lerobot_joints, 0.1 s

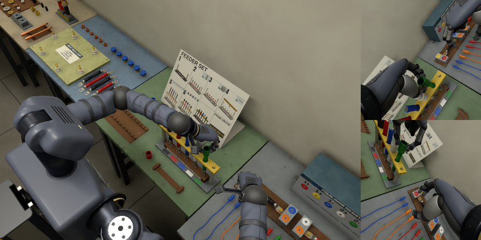R joints 95 82 -101 116 89 -47 -1, 481 -321 1001, 0 0 -100, 82 57 0, 50, tips 15 14 124, 24 79 125, 7 79 125, -10 40 66, -21 39 59. L joints 72 4 -71 98 42 -90 58, 501 -128 1037, 0 -2 -100, -91 42 0, 19, tips 14 -29 124, 25 -62 125, 7 -64 125, -10 -43 56, -22 -42 51. Torso joints 729. Base. Camera 11 -491 2027, 42 43 -80, 72 -69 0
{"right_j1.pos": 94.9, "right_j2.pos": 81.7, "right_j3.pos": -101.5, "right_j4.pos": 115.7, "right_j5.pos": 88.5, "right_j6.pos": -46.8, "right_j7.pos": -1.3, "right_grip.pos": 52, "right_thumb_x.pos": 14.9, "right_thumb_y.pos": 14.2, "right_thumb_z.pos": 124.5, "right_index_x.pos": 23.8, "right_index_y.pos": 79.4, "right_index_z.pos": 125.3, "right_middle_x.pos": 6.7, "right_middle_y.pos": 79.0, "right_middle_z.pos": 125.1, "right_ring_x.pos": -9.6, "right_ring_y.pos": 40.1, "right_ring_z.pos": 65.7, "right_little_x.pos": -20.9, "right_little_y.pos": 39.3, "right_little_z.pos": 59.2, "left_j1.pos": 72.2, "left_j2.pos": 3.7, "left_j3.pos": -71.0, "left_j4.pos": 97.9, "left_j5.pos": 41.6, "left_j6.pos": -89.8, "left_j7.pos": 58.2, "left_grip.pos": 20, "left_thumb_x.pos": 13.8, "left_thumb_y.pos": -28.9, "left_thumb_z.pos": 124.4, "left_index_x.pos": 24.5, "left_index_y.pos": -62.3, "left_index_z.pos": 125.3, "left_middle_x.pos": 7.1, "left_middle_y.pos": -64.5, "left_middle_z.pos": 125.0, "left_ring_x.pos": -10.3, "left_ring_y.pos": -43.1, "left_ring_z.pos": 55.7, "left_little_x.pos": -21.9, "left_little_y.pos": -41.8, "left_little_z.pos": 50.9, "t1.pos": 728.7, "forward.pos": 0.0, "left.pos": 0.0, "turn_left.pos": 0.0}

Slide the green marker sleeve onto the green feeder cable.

{"right_j1.pos": 94.9, "right_j2.pos": 81.7, "right_j3.pos": -101.5, "right_j4.pos": 115.7, "right_j5.pos": 88.5, "right_j6.pos": -46.7, "right_j7.pos": -1.3, "right_grip.pos": 52, "right_thumb_x.pos": 14.9, "right_thumb_y.pos": 14.4, "right_thumb_z.pos": 124.5, "right_index_x.pos": 23.8, "right_index_y.pos": 79.8, "right_index_z.pos": 125.3, "right_middle_x.pos": 6.7, "right_middle_y.pos": 79.1, "right_middle_z.pos": 125.1, "right_ring_x.pos": -9.7, "right_ring_y.pos": 40.3, "right_ring_z.pos": 65.5, "right_little_x.pos": -21.4, "right_little_y.pos": 39.2, "right_little_z.pos": 58.6, "left_j1.pos": 71.0, "left_j2.pos": 4.1, "left_j3.pos": -72.5, "left_j4.pos": 97.9, "left_j5.pos": 40.4, "left_j6.pos": -88.2, "left_j7.pos": 58.7, "left_grip.pos": 5, "left_thumb_x.pos": 15.5, "left_thumb_y.pos": -43.4, "left_thumb_z.pos": 120.4, "left_index_x.pos": 22.9, "left_index_y.pos": -54.2, "left_index_z.pos": 122.7, "left_middle_x.pos": 6.7, "left_middle_y.pos": -57.6, "left_middle_z.pos": 122.3, "left_ring_x.pos": -10.1, "left_ring_y.pos": -42.6, "left_ring_z.pos": 55.8, "left_little_x.pos": -21.3, "left_little_y.pos": -41.3, "left_little_z.pos": 51.7, "t1.pos": 729.1, "forward.pos": 0.2, "left.pos": 0.0, "turn_left.pos": 0.0}
